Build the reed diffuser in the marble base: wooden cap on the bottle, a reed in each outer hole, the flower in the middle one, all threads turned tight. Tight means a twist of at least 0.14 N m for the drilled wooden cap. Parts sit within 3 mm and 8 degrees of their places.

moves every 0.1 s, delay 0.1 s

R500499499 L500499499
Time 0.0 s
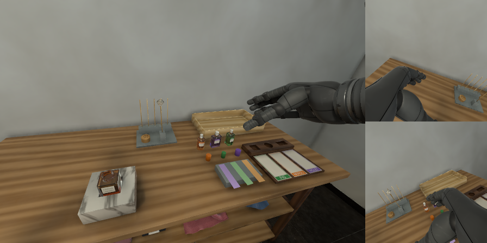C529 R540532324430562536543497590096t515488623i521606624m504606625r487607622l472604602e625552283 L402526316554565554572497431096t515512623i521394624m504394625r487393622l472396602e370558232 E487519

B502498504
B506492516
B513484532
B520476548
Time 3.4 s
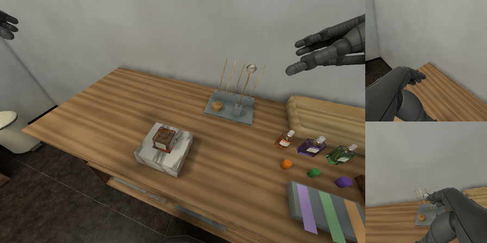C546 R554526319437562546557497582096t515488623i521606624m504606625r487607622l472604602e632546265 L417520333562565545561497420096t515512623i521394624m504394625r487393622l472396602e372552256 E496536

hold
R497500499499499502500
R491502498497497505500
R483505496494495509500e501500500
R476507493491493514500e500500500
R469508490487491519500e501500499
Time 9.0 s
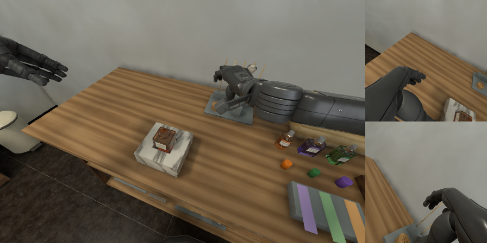C546 R535572359496583555480445581064t515507624i523586626m506587625r490540566l479539560e618545286 L432544325575566503530470410096t515512623i521394624m504394625r487393622l472396602e371560254 E496536

R500522515487515504500 L511517494494508498500
R502521516488515504500 L507508496497505499500
R503521516488515504500
R505522518487515503500e479500517
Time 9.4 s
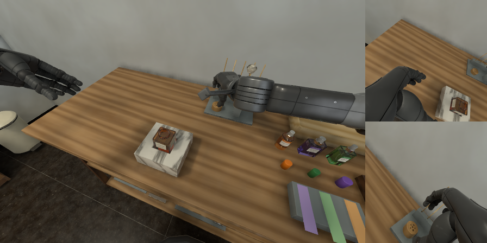C546 R536580364501591543497458590064t515507624i523586626m506586625r490540566l479539560e612546292 L435548323576564493522464409096t515512623i521394624m504394625r487393622l472396602e372562254 E496536

R506520519488516503500 L500499499
R506519520488516503500
R507519520488515504500
R508520521488515504500
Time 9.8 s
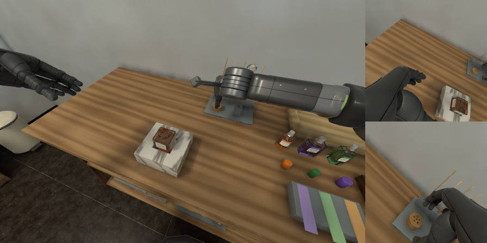C546 R538590372504597523521476595064t515507624i523586626m506586625r490540566l479539560e602547300 L435549323576564493522464409096t515512623i521394624m504394625r487393622l472396602e372562254 E496536

R509520521488515504500
R508519521488515504500
R508518520489514503500
R506514515491511503500
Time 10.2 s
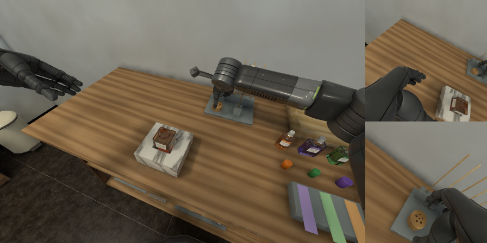C546 R541597379502600508538492592064t515507624i523586626m506586625r490540566l479539560e595550303 L435549323576564493522464409096t515512623i521394624m504394625r487393622l472396602e372562254 E496536

R505510510494508502500
R504505505497505501500
R502502502
hold
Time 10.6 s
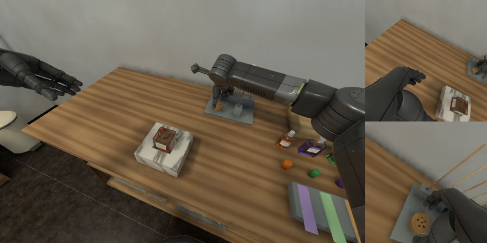C546 R542601383500600500547500588064t515507624i523586626m506586625r490540566l479539560e589552306 L435548323576564493522464409096t515512623i521394624m504394625r487393622l472396602e372562254 E496536

R500499499500500500500
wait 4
R502498500 L502498498
R503497500
hold
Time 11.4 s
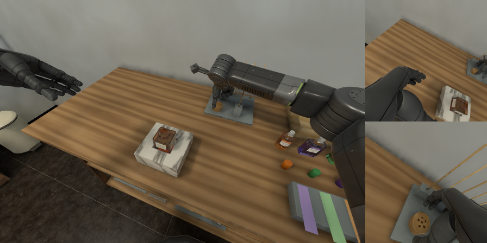C546 R542601383500600500547500588064t515507624i523586626m506586625r490540566l479539560e589552306 L435548323576564493522464409096t515512623i521394624m504394625r487393622l472396602e372562254 E496536

hold
hold
R502506498e500500500
R504514497
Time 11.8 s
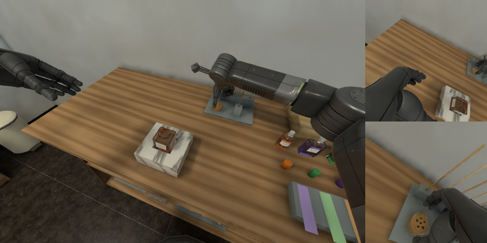C546 R543602383500600500547500588064t515507624i523586626m506586625r490540566l479539560e589552306 L435548323576564493522464409096t515512623i521394624m504394625r487393622l472396602e372562254 E496536

R504519497 L502499499
R503518498
R501512499
R501505499500500501500
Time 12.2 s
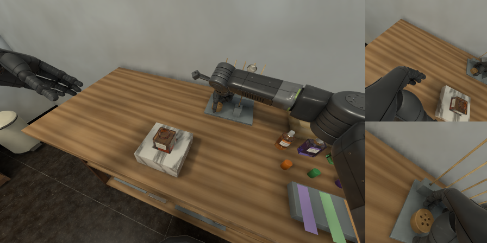C546 R543609383500600500547500588064t515507624i523586626m506586625r490540566l479539560e590554306 L435549323576564493522464409096t515512623i521394624m504394625r487393622l472396602e372562254 E496536

hold
hold
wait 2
Rt500506500i500495500m500494500
Rt500511500i500490500m500489500
